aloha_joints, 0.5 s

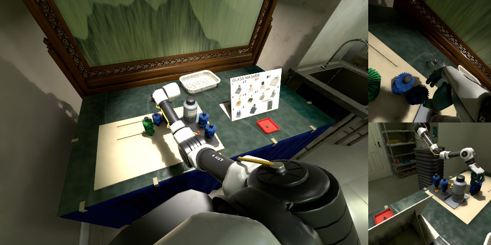R joints 41 3 63 -1 -66 6, 657 -273 153, 0 0 -100, 99 -13 0, 34, tips 15 22 124, 24 71 125, 6 71 125, -10 41 66, -21 39 60. Torso joints 396. Base. Head -32 49. Camera 65 -44 745, 55 -34 -76, -52 -85 1
[0.715, 0.059, 1.099, -0.022, -1.154, 0.110, 0.35, 0.015, 0.022, 0.124, 0.024, 0.071, 0.125, 0.006, 0.071, 0.125, -0.010, 0.041, 0.066, -0.021, 0.039, 0.060, 0.396, 0.000, 0.000, 0.000, -0.550, 0.851]

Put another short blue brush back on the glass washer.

[0.701, 0.058, 1.055, -0.023, -1.096, 0.113, 0.01, 0.015, 0.032, 0.124, 0.024, 0.060, 0.125, 0.006, 0.059, 0.125, -0.010, 0.040, 0.065, -0.021, 0.039, 0.060, 0.396, 0.000, 0.000, 0.000, -0.548, 0.850]
